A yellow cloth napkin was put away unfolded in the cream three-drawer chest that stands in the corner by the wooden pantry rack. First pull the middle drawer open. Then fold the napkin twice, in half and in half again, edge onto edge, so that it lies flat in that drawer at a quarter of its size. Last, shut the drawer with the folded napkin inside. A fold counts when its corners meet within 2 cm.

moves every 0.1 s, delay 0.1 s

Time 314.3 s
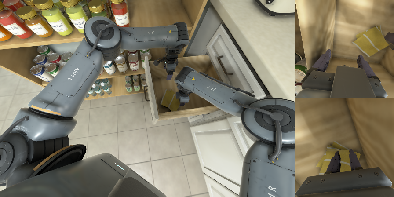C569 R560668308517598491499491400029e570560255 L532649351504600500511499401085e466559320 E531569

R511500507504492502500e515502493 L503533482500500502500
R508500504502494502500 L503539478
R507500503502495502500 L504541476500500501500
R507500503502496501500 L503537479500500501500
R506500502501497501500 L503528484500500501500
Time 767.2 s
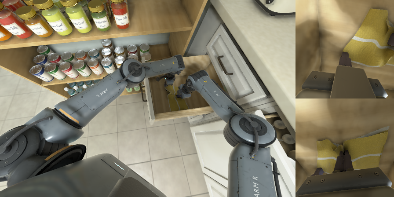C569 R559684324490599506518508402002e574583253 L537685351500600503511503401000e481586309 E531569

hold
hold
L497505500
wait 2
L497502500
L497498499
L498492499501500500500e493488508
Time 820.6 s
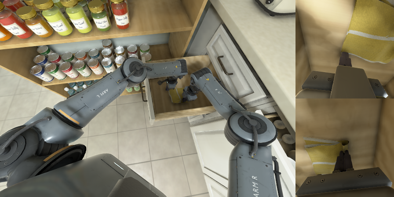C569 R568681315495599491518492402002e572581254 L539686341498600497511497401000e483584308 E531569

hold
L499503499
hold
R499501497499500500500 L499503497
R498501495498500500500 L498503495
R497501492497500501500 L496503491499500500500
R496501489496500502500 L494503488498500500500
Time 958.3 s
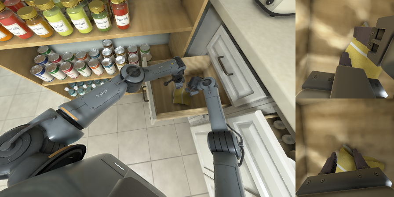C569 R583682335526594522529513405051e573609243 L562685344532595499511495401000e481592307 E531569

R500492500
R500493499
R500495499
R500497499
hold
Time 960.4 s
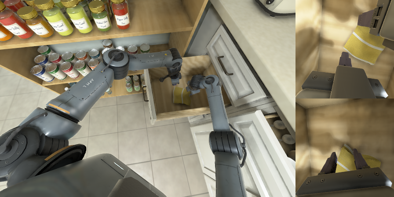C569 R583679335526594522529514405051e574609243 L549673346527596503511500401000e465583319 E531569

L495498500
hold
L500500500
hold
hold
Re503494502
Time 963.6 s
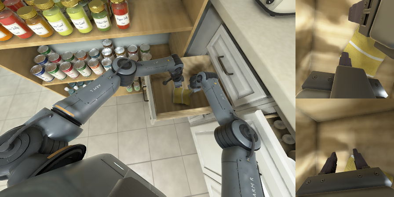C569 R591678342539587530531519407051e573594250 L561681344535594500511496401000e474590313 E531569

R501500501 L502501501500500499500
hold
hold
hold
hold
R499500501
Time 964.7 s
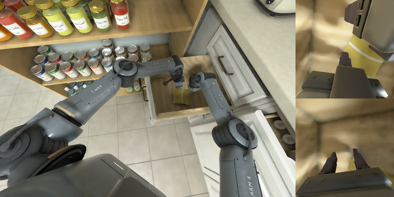C569 R591679344539586532531521407051e572595251 L561682344535594500511496401000e475590312 E531569

R501505500 L499504499
R501505500 L499504500
R500505500 L499504500
R500505500 L500504500
R500505500 L499504500500500501500
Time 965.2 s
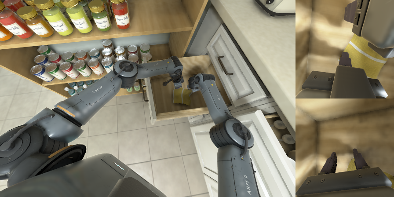C569 R591682344539586532531521407051e570596251 L561684344535594500511496401000e475592312 E531569

R500504501 L499504500
R500503501 L500503500
R500503500 L499503499
R500503499501500500500 L499503499
hold
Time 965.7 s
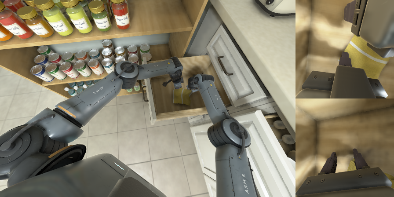C569 R591683345539586533531521407051e569597251 L561685344535594500510496401000e475592311 E531569

R500503498500500500500
hold
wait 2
R500503499
hold
R499503500501500500500
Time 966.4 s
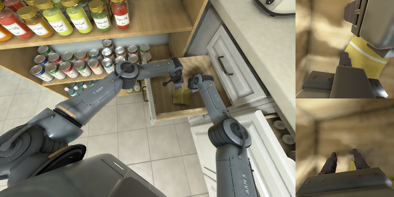C569 R591683345540586532531521407051e569597251 L561685344535594500510496401000e475592311 E531569

R499503501
R499503502501499501500
R498503503502499501500
hold
R499503501
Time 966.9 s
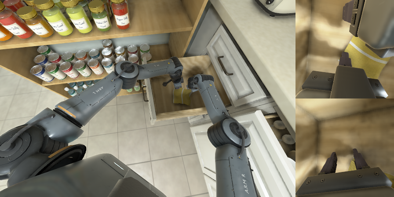C569 R591683346539585534532522408051e569597251 L561685344535594500510496401000e475592311 E531569

R498503501501500501500
R498503501
hold
hold
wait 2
R499503500
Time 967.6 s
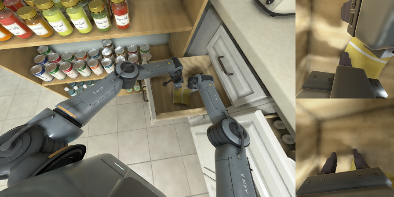C569 R591683347539585535532523408051e568597252 L561685344535594500510496401000e475592311 E531569

R498503501501500501500
R497503501
R497503501501500501500
R497503501
R497503501501499501500
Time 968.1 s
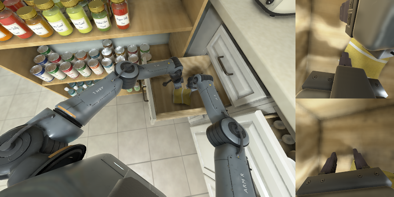C569 R590683347538585535532524408051e568597252 L561685344535594500510496401000e475592311 E531569

R496503501502499501500
hold
R498503500
R498503500500500501500
hold
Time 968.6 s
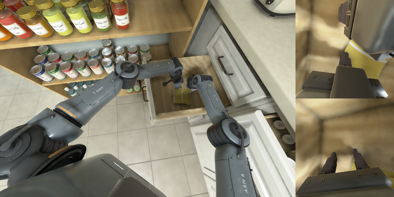C569 R589682348538585537532525409051e568597252 L561685344535594500510496401000e475592311 E531569

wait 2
R499502499
R499500499
R499498499
R500497499
R501496500
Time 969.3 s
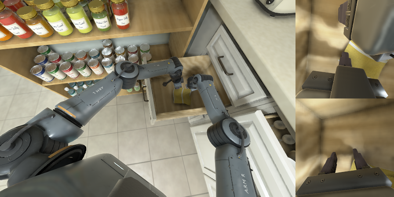C569 R589682348537585537532525409051e569597251 L561685344535594500510496401000e476592311 E531569

R501495500
R501494499
R501494499
R501494499500500499500 L499502499
R501495499 L499500499
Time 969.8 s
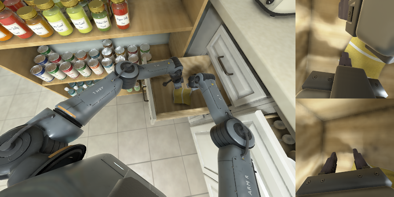C569 R590679348537585537532526409051e571595251 L561685344535594500510496401000e475592311 E531569

R501496498 L499497499
R501497497499501499500 L499492500
R501497497 L499489500500500499500
R500497498 L499490500
R501498498499500500500 L499491500
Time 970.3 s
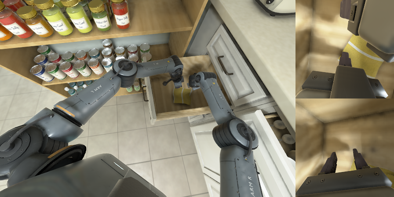C569 R591676347539585536532524408051e573594250 L560681344535594500511496401000e472590314 E531569

R501498498 L500493499
R501499499499500499500 L500495501
hold
hold
hold
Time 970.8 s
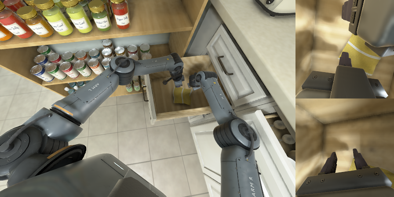C569 R591676346540585535532523408051e573594251 L560678344535594500510496401000e472589315 E531569

R500500499
hold
R500500500
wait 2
R500500501
hold
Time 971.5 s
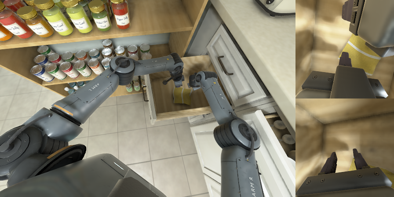C569 R591676346540585535532523408051e573594251 L560678344535594500510496401000e472589315 E531569

hold
hold
R500500500500500500469 L497493499500499499500
L492485499500498499500e482491512
L485474500499497499500e473485516
L481465500499496499500e468481518
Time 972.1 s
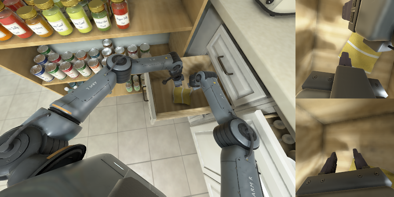C569 R591676346540585535532523408043e572594251 L558674344536593501512496401000e464585319 E531569

R499499499 L480460500498495498500
R498498498499500500500 L481459498497494496500
R497498497498499499500 L485462497494492494500
R495498496497498499500 L488466497492490493500
R494497495497498499500 L491468497491489492500
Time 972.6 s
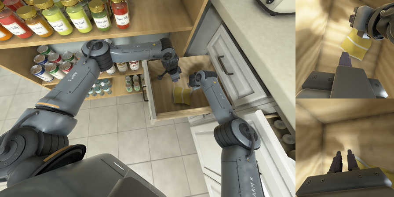C569 R590675345540585533533521408020e573593251 L548652343543590500525488404000e445578326 E531569

R493496494496499499500 L492468496491489491500
R493497494496499498500 L492469496490489491500
R492497495496498498500 L492469497490489490500
R493497494496498499500 L493468497490489490500e473499501
R493497494496498499500 L493469497491489491500e472498499
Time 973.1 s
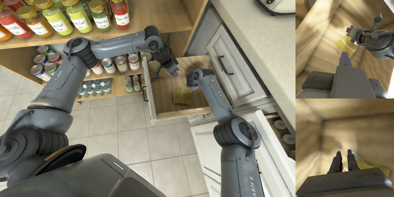C569 R586673342541586529537513408020e572592252 L543634341559581496541466415000e429579328 E531569

R492496493496497498500 L492469497491489491500
R490495492495497499500 L489472496491489491500
R486492488493495500500 L484476495492490491500
R482489485491492500500 L478482495493492491500
R479486482489489500500 L473487494495493491500
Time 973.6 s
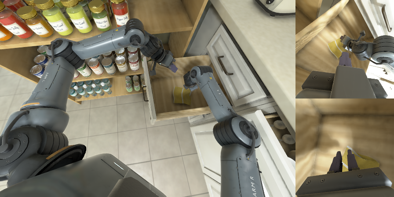C569 R579670337541588523544503410020e571590253 L536619339573569497549445432000e411581325 E531569

R476484480488488501500 L469491493495493491500
R474483480488487501500e499480505 L468492492495493491500
R474483480488487501500e497464508 L468492492495493492500
R476483478488487500500e494458509 L468491493496493492500
R477482478487487501500e492460507 L468491494496493491500
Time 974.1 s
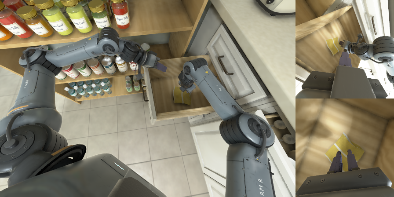C569 R566661326536593513564486425020e571576255 L519614335583556502548432445000e386581315 E531569

R477481478488487502500e494464503 L468494493495493492500
R478479478490487502500e498467500 L469496493495494493500
R481474478492486503500e503464496 L471498494496496493500
R482471479493485504500e506461492 L471501495497497494500
R482470480494484505500e506459489 L471502494497497495500
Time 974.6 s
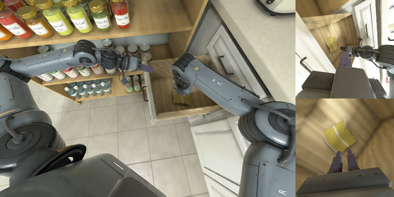C569 R554648314530595504582476448020e571556254 L502611332589544508543421456000e367574300 E531569

R482470480494484506500e504458487 L471502494496497495500
R482469479494484506500e502459486 L471503495496497495500
R482469479495484505500e500458484 L472503495496497495500
R483471478496484505500e498459482 L474506494496497495500
R483474475496484505500e501466481 L477509493495497494500
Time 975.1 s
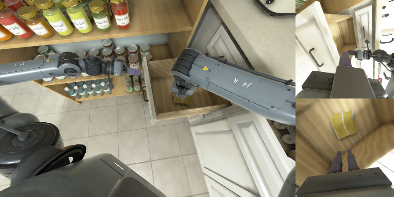C569 R543630302519598503597482481020e572533246 L484613328593535511537414465000e356563285 E531569

R483481469497484503500 L484517491493495494500
R483489463500483501500 L492527490490494494500
R482495458502483499500 L499534488488493493500
R482498455503484499500 L503538487487492492500
R483501455503484499500 L504539487487492493500
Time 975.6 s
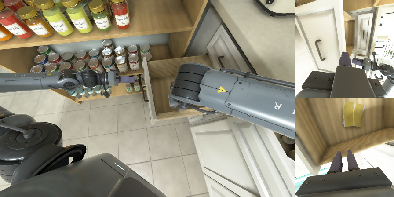C569 R534624283516598508598483509020e577524237 L480626323595527516529406484000e357566286 E531569

R484503457502486499500e501491491 L504537488488492494500
R485509464502493500500 L505530491491494495500
R487515471502501501500 L506523494494496496500
R489522479501509502500 L508515498496498498500
R491527485500514503500 L509508500
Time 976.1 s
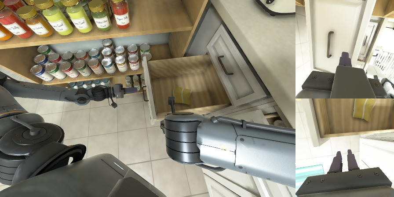C569 R526629263515598515596482521020e576524238 L483643318595521522520402504000e361578293 E531569

R492529487500516504500 L509505502
R492529487500517504500 L509506502
R493529488500517504500 L509506501
R493526489500515503500e493519514 L508505501
R494519492500511502500 L506503501
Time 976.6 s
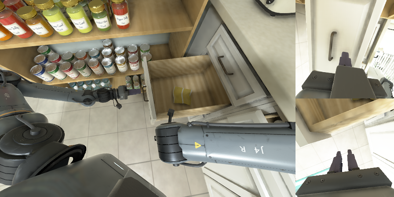C569 R522645256513599511599488490020e573536247 L488646318595521522520402505000e364583295 E531569

R496512495500507502500 L503502501
R499505497
R500501499 L501501500
hold
L500500500
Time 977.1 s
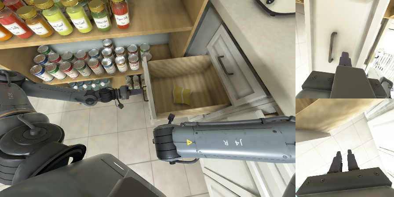C569 R521649254511599510598491481020e572538248 L489647319595521522520402505000e365584296 E531569

hold
L502500500
L504500500
L506500501
L508499502
L511499502
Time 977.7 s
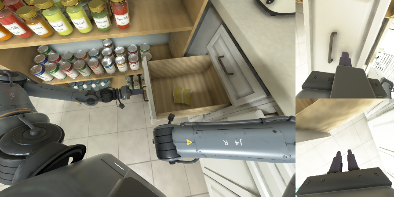C569 R520649254511599510598491481020e573538248 L492647319595521522520402505000e366585297 E531569

L515500502
L520500503e512510510
L524500503e516512512
L530500505e519516513
L537500506e523519515
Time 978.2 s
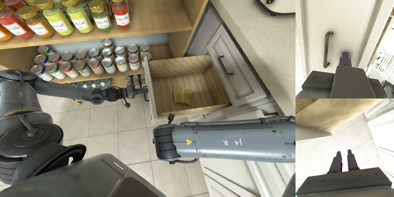C569 R520650254511599510598491481020e573539249 L502647320595521522520402505000e374592302 E531569

L539500506
L539500506
L539500506
L539500506
L539500506
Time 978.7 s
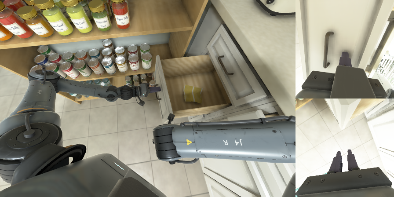C569 R520649254511599510598491481020e573538249 L525647324595521522520402505000e389603310 E531569

L539500506
L539500506e534510511
L539500506
L539500507
L539500507
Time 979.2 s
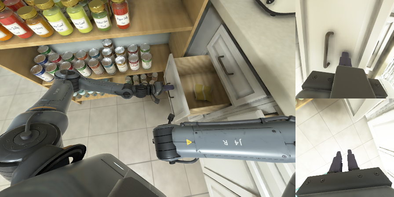C569 R520649254511599510598490481020e573538249 L547647327595521522520402505000e408609315 E531569

L539500506
L539500506e536505504
L539500506
L539500506
L539500506
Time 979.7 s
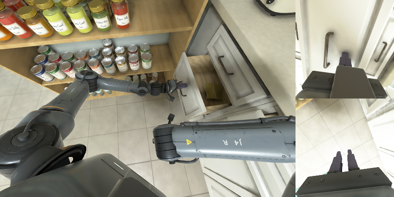C569 R520649254511599510598490481020e572538249 L566647330595521522520402505000e429613316 E531569

L538500506
L537499506e537499497
L535499506e536497496
L531499505
L526499504
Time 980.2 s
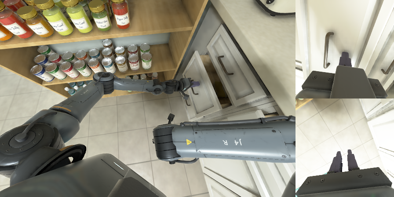C569 R520650254511599510598490481020e572539249 L587647332595521522520402505000e448614313 E531569

L520499504e519505491
L515499503e514506492
L513499502
L512500502
L511500502
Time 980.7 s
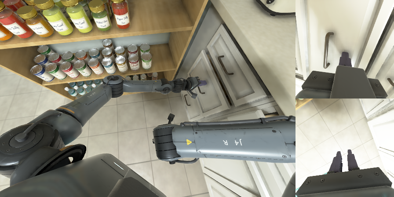C569 R520649254511599510598491481020e573538248 L596647334595521522520402505000e457615310 E531569

L508500501
L506500500
L503501501
L503500501
hold
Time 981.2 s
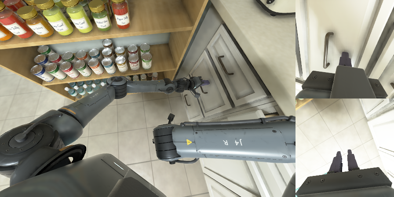C569 R520649254511599510598491481020e573538249 L599647334595521522520402505000e460614309 E531569

hold
L503500501
L504500501
L505500501
L506500501
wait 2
L502500501
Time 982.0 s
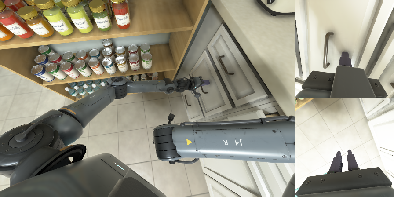C569 R520649254511599510598491481020e573538249 L599647334595521521520402505000e460614309 E531569

L497500500
L488500498
L477501496500499500540
L468502495500500500540e468502509
L465502492500500500540e464501509
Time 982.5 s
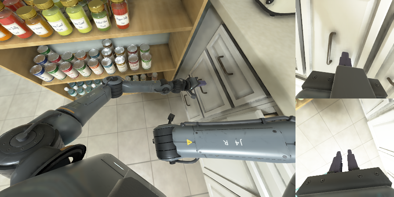C569 R520649254511599510598491481020e573538248 L590647333595521522520402505000e450616312 E531569

L462503489500500500540
L460504486500500500540
L460504486500500500538
L464504487e465500501
L474503490
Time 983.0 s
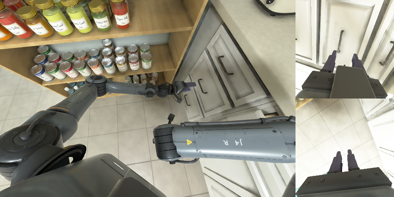C569 R520649254511599510598491481020e573538248 L567649325595521523520402505060e428617313 E531569

L484501495
L493501497
hold
hold
hold
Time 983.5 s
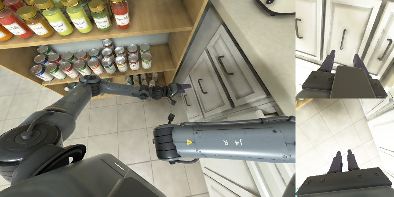C569 R521649254511599510598491481020e573538248 L564649324595521522520402505060e424617313 E531569

hold
hold
hold
hold
hold
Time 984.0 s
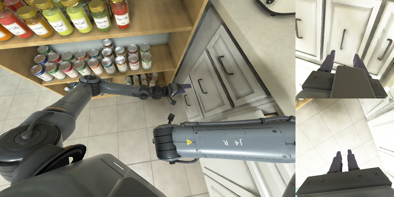C569 R520649254511599510598491481020e573538248 L564649324595521522520402505060e424617313 E531569

hold
hold
hold
hold
hold
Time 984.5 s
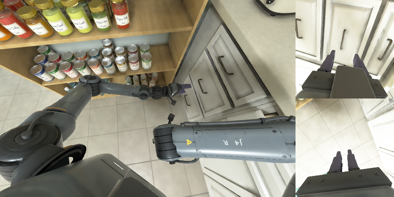C569 R520649254511599510598491481020e573538248 L564649324595521522520402505060e424617313 E531569

done
